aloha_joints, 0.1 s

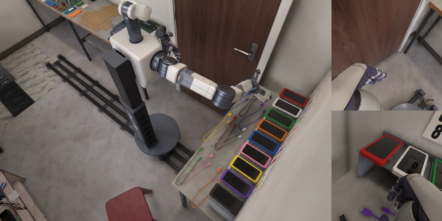R joints 67 82 -96 87 40 -46 116, 520 -629 905, 33 10 -94, 27 -96 -1, 15, tips 17 25 106, 17 68 108, 6 43 75, -10 40 66, -21 39 60. L joints 14 27 -27 126 51 -96 53, 364 64 940, -50 -44 -74, -86 21 46, 96, tips 15 12 123, 21 -106 124, 4 -106 125, -13 -107 122, -28 -104 102. Torso joints 765. Base. Camera -443 -874 2104, 31 45 -84, 72 -68 -10
[0.242, 0.464, -0.463, 2.202, 0.893, -1.680, 0.930, 1.00, 0.015, 0.012, 0.123, 0.021, -0.106, 0.124, 0.004, -0.106, 0.125, -0.013, -0.107, 0.122, -0.028, -0.104, 0.102, 1.173, 1.429, -1.672, 1.513, 0.698, -0.805, 2.030, 0.16, 0.017, 0.025, 0.106, 0.017, 0.068, 0.108, 0.006, 0.043, 0.075, -0.010, 0.040, 0.066, -0.021, 0.039, 0.060, 0.765, 0.000, 0.000, 0.000]

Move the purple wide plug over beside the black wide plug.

[0.242, 0.465, -0.463, 2.204, 0.894, -1.681, 0.932, 1.00, 0.015, 0.012, 0.123, 0.021, -0.106, 0.124, 0.004, -0.106, 0.125, -0.013, -0.107, 0.122, -0.028, -0.104, 0.102, 1.151, 1.310, -1.761, 1.366, 0.644, -0.712, 2.140, 0.16, 0.017, 0.026, 0.106, 0.017, 0.068, 0.108, 0.006, 0.043, 0.075, -0.010, 0.040, 0.066, -0.021, 0.039, 0.060, 0.764, 0.000, 0.000, 0.000]
